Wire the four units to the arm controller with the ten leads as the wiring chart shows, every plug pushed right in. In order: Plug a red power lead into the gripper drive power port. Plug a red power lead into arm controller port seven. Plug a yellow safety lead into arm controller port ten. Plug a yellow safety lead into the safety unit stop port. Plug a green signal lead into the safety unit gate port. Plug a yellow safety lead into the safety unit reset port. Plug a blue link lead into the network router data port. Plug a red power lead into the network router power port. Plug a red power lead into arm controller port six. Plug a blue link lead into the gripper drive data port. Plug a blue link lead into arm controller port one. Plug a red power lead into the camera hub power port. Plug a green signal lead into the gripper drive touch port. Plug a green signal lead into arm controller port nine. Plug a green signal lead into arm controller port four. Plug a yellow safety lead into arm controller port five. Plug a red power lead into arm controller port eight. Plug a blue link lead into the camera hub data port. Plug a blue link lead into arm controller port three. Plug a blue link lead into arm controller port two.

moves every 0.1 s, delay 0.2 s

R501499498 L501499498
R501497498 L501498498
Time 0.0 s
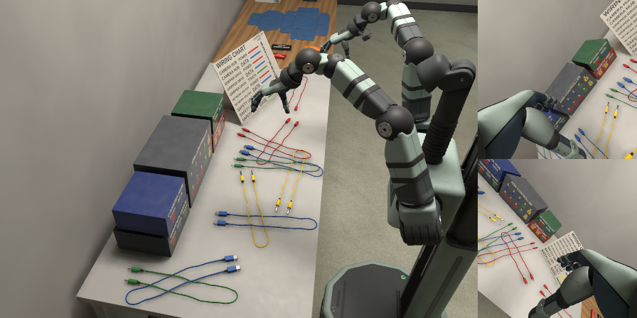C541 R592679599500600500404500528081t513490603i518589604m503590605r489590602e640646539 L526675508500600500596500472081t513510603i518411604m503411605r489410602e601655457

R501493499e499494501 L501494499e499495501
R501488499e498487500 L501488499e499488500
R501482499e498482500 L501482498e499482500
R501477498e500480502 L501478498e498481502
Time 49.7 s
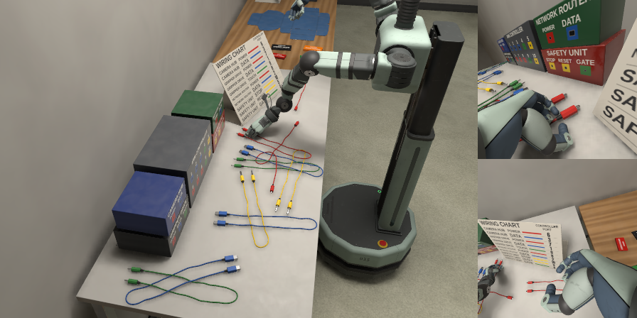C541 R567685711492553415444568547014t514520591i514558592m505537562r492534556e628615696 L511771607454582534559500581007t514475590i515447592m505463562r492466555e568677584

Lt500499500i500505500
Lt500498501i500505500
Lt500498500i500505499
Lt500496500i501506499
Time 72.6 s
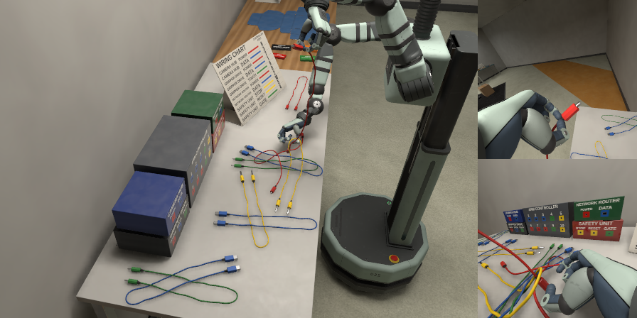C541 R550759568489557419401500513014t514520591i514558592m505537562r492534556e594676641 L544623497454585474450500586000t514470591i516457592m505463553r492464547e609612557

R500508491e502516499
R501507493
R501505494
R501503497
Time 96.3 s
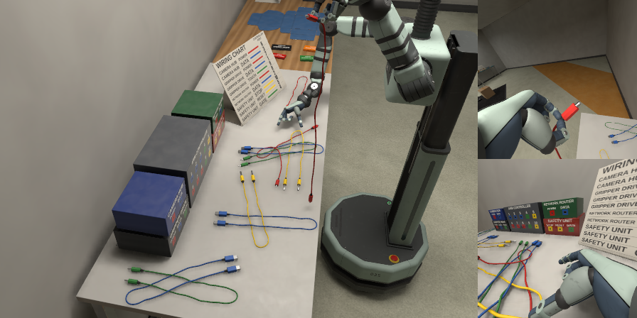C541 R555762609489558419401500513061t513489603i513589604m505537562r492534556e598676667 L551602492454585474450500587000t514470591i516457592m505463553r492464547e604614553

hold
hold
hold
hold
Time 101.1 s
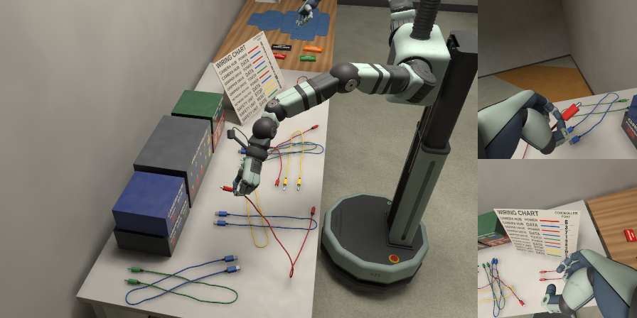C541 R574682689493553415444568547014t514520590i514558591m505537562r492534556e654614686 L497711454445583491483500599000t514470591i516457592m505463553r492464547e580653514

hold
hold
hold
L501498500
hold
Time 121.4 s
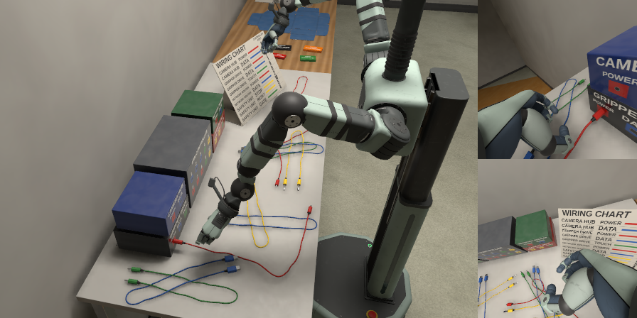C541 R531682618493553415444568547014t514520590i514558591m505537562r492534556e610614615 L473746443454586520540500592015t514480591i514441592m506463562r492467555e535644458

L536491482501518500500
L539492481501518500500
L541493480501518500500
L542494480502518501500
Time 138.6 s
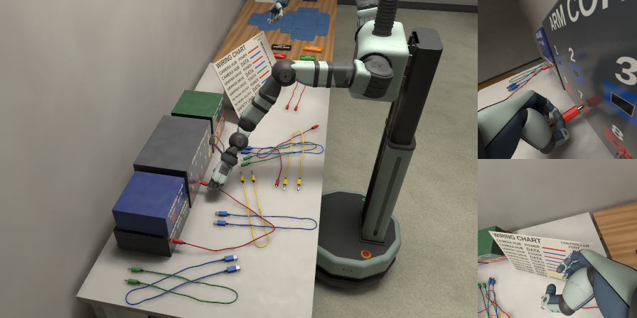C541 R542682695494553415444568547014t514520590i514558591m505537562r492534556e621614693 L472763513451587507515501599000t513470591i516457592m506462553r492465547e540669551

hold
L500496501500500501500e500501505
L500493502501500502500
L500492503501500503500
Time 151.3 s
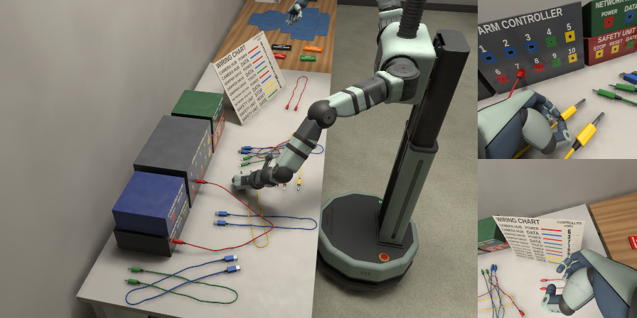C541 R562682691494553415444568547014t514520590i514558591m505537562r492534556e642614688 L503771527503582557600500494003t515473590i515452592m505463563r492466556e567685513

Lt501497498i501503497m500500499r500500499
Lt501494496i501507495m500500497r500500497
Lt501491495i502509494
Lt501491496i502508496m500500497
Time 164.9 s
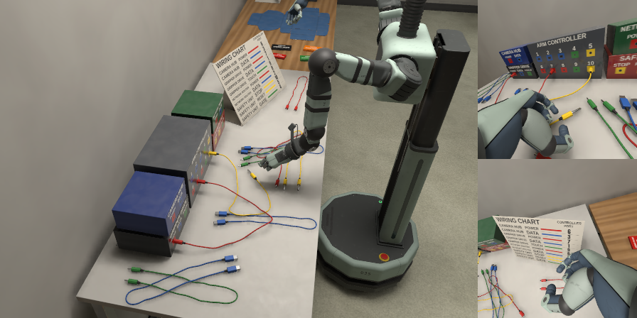C541 R562682691494553415444568547014t514520590i514558591m505537562r492534556e642614688 L526754535471582549586500551014t514479590i514442592m506464563r492466555e566649528

L479521491495501497500
L484522493496500498500
L491521495498500499500e495520505
L496518497
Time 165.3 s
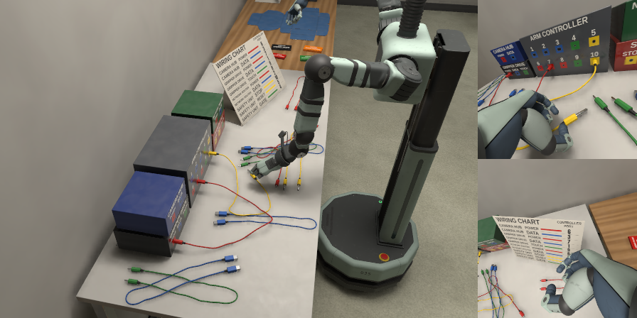C541 R562682691494553415444568547014t514520590i514558591m505537562r492534556e642614688 L517762532475586544587500550012t514478590i514443592m506464562r492466555e564654530

L500514499
L501510499
L501506500
hold
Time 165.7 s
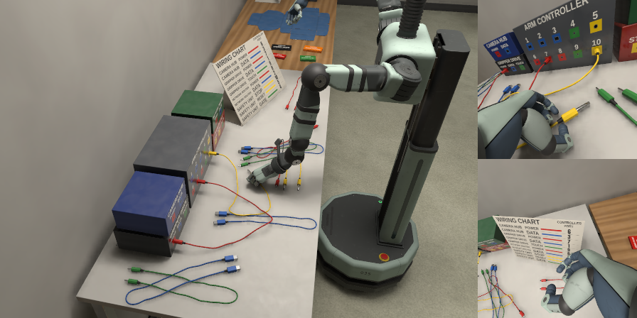C541 R562682691494553415444568547014t514520590i514558591m505537562r492534556e642614688 L516770531475586544587500550012t514478590i514443592m506464562r492466555e562662531

hold
hold
L501500499
L501501499
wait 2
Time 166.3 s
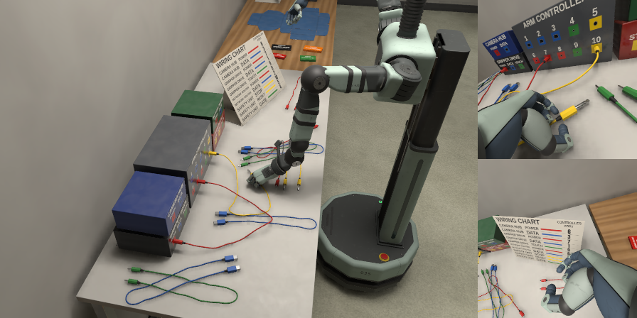C541 R562682691494553415444568547014t514520590i514558591m505537562r492534556e642614688 L515771531475586544587500550012t514478590i514443592m506464562r492466555e562664531

hold
L501499500t500499500i500502500
Lt501496500i501505500
hold
L501498499t500496500i500505500
Li500505500
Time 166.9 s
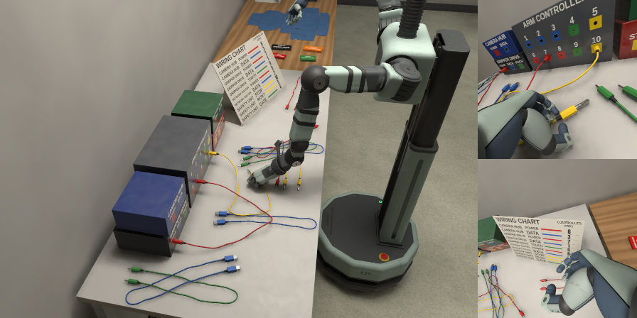C541 R562682691494553415444568547014t514520590i514558591m505537562r492534556e642614688 L515771531475586544587500550008t514476590i515446592m506464562r492466555e562664531

Lt500498500i501505500
Lt500498500i501505500
Lt500498500i500505500
Lt500497500i500505500
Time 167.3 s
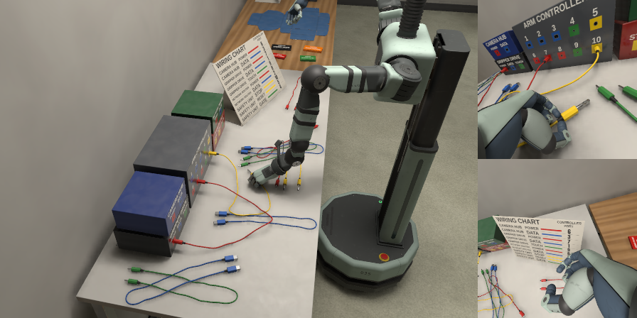C541 R562682691494553415444568547014t514520590i514558591m505537562r492534556e642614688 L516771531475586544587500550002t514473590i516452592m506464562r492466555e562664531

Lt500496500i500501500
L501500500t500498499i500502498
Lt501493497i502507496m500500498r500500498
Lt501490495i502511494m500500497
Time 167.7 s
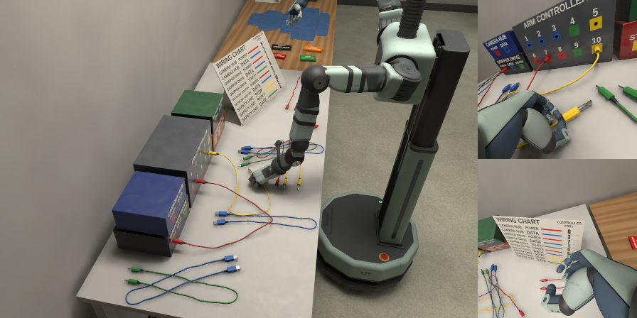C541 R562682691494553415444568547014t514520590i514558591m505537562r492534556e642614688 L516771531475586544587500550000t514471591i516455593m506464562r492466555e562664531

Lt501490495r500500498
Li501510493m500500497r500500498
L501498500t502492496i501508495r500500498
L501496499t502495497i501505497m500500497r500500498
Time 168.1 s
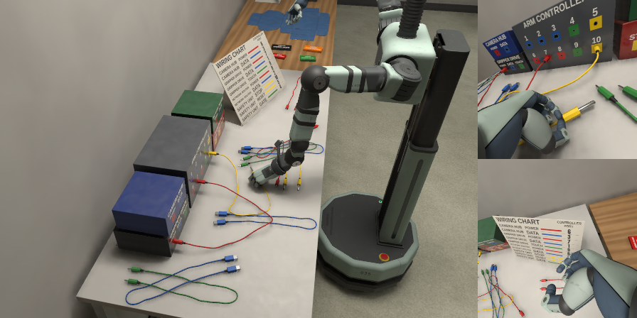C541 R562682691494553415444568547014t514520590i514558591m505537562r492534556e642614688 L516771531475586544587500550000t514470591i516457592m506464559r492466553e562664531

L501492499r500500498
L501488500m500500497r500500498
L501484500r500500498
L500482500
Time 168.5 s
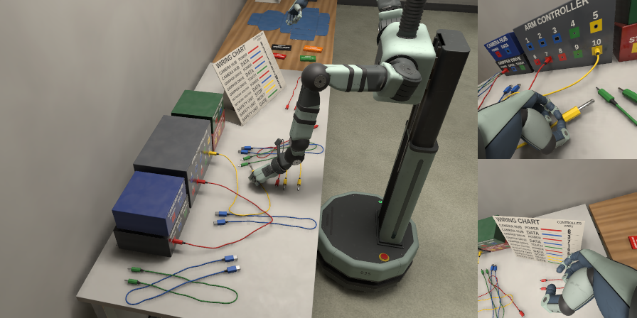C541 R562682691494553415444568547014t514520590i514558591m505537562r492534556e642614688 L516769531475586544587500550000t514471591i517457592m506464556r492466550e562662531

L500485500m500499499r500499499
L501489499
L501494499
L501498500r500499499
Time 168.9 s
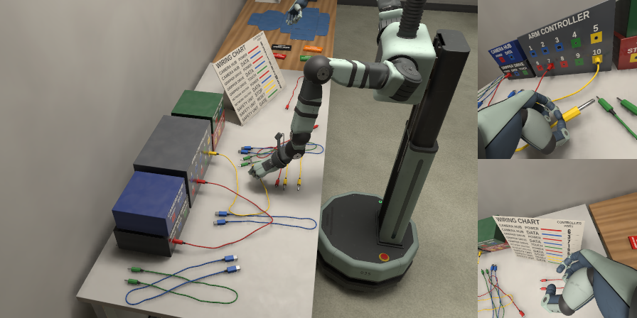C541 R562682691494553415444568547014t514520590i514558591m505537562r492534556e642614688 L515762531475586544587500550000t514471591i517457592m506463554r492465549e564656531

hold
hold
L501494500
L500487501500499500500
L499477504501495499500
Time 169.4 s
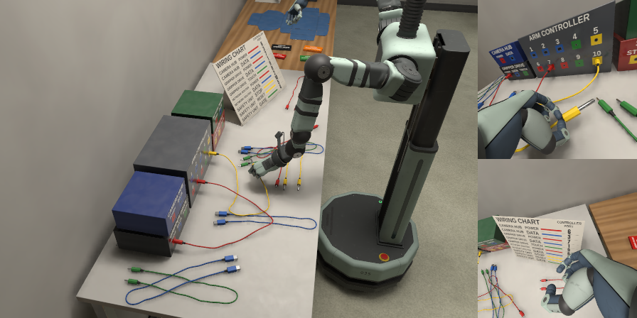C541 R562682691494553415444568547014t514520590i514558591m505537562r492534556e642614688 L516761531475586544587500550000t514471591i517457592m506463553r492464548e564655531

L498467508502492499500
L496462515503489498500
L494461521503487498500e515465527
L492465526504485498500t501494497i500506497e515472533
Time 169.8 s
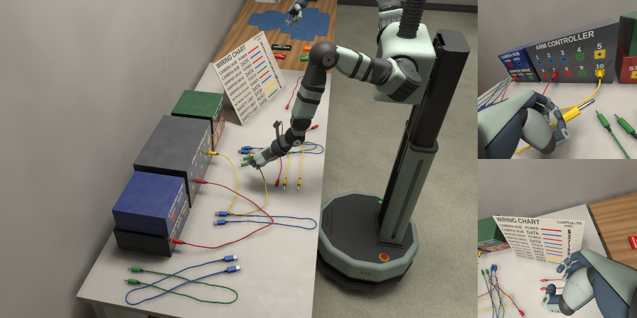C541 R562682691494553415444568547014t514520590i514558591m505537562r492534556e642614688 L514749534472586543582498557000t514471591i517457592m506463553r492464548e567645533

L490472532505484498500
L488481535505484499500t501493497m500499499
L487488537504484499500i501506496r500499499
L488499537505484499500t501492497
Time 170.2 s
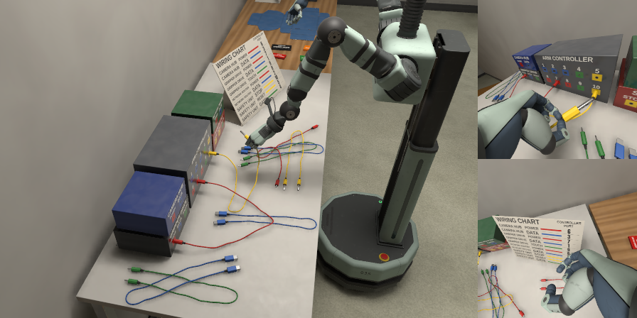C541 R562682691494553415444568547014t514520590i514558591m505537562r492534556e642614688 L510736547465584542567491574000t514471591i516457592m506463553r492464548e574632546

L488508537505484500500t502492496i502507495
L488517535505483500500t502491496i502508495
L490525532505484500500t502490495
L492533527505485501500t502489494i502509494
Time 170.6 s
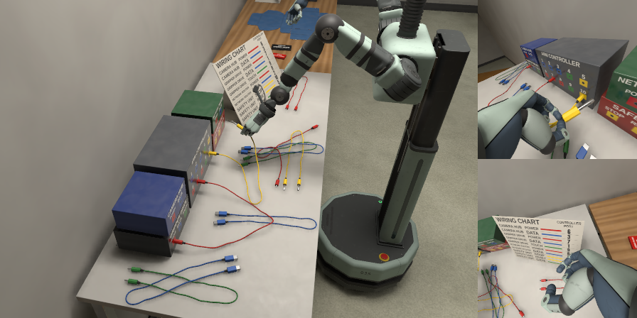C541 R562682691494553415444568547014t514520590i514558591m505537562r492534556e642614688 L503738565455581537543483588000t514470591i516457592m506462553r492463547e573638563

L493538522505486502500
L494536515504489501500
L495532509502492501500
L494525505501495501500
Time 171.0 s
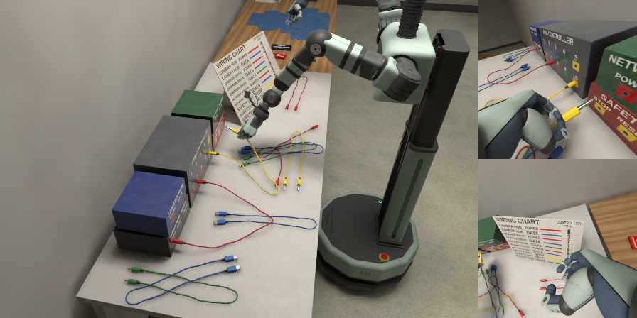C541 R562683691494553415444568547014t514520590i514558591m505537562r492534556e642614688 L499754576447578533524477594000t514470591i516457592m506462553r492463547e569656571

L493519502
L494511500
L497506499
L499503499
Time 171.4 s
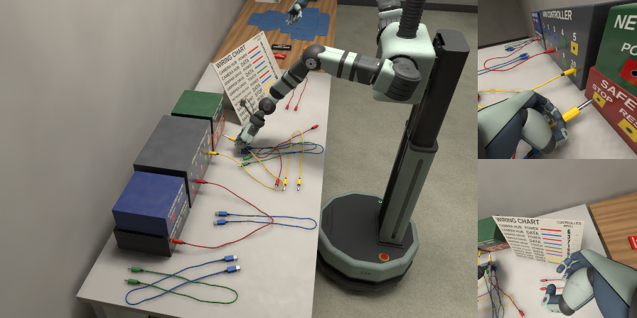C541 R562682691494553415444568547014t514520590i514558591m505537562r492534556e642614688 L496763577445578531520476595000t514470591i516457592m506462553r492463547e568667573

hold
hold
hold
L500501499500500498500
L499503498500499496500
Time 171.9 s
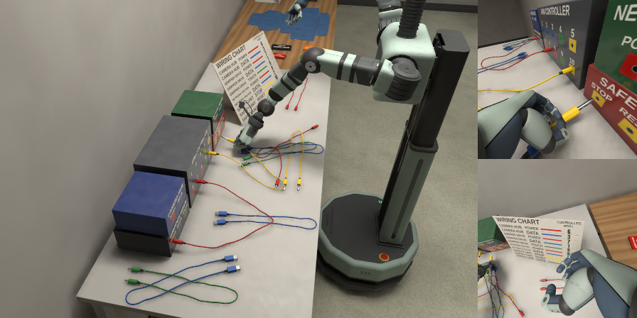C541 R562682691494553415444568547014t514520590i514558591m505537562r492534556e642614688 L495763577445578531520476595000t514470591i516457592m506462553r492463547e568669573

L497505497499499493500
L496506497498499491500
L496505497498499492500
L498504497499500495500
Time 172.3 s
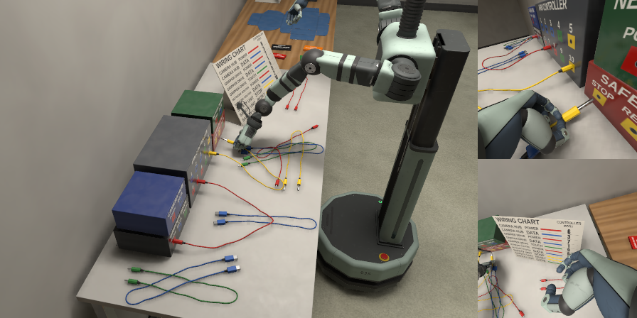C541 R562682691494553415444568547014t514520590i514558591m505537562r492534556e642614688 L494765577450581530518476595000t514470591i516457592m506462553r492463547e567671572

L500502498
hold
hold
hold
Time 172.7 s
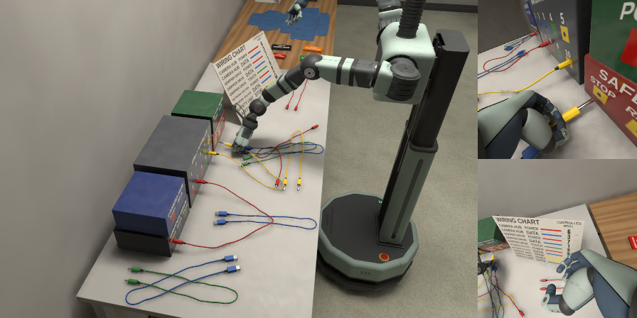C541 R562682691494553415444568547014t514520590i514558591m505537562r492534556e642614688 L493767576457586528516476596000t514470591i516457592m506462553r492463547e567675572

hold
L498498499
L495498499
L494498500
